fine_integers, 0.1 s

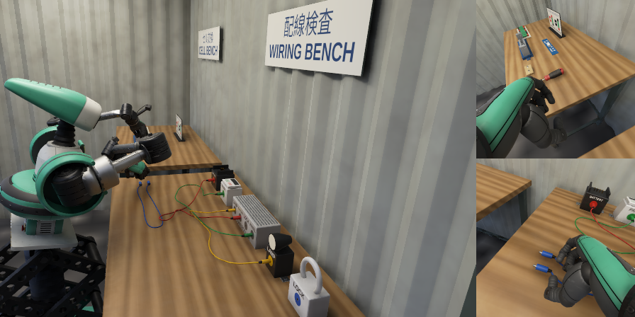R 388 215 49, 11 40 -91, 97 -26 1, 14, tips 17 26 106, 17 67 107, 6 43 74, -10 40 66, -21 39 59. L 513 407 173, 40 -15 -90, -34 -94 0, 15, tips 17 -26 107, 17 -68 108, 6 -44 74, -10 -40 66, -21 -39 59. Base. Camera -32 -1244 625, 54 79 -30, 84 -55 5
38839,21456,4917,-22516,-17329,-4995,1437,1747,2603,10616,1741,6744,10733,627,4336,7420,-961,4028,6597,-2149,3942,5914,51296,40683,17272,29492,-5104,6615,1492,1700,-2584,10669,1722,-6791,10767,611,-4360,7372,-955,-4033,6603,-2142,-3921,5917,0,0,0

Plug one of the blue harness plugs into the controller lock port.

38826,22072,3884,-22054,-17712,-4968,1479,1742,2605,10616,1742,6740,10727,627,4348,7360,-966,4011,6553,-2132,3942,5917,51262,40623,17230,29492,-5107,6608,1535,1701,-2571,10671,1731,-6750,10787,622,-4371,7335,-957,-3951,6555,-2138,-3904,5923,-3,4,2
